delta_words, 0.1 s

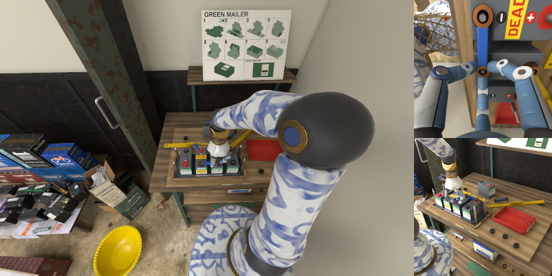R 47 580 378, 1 100 -1, 47 1 89, 17, tips 0 -16 146, 14 8 145, -14 8 146. Base. Camera 1549, 0 74 67, 100 0 0

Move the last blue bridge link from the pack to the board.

R up 8 close 15t500507497i493496497m507496497 B500500500
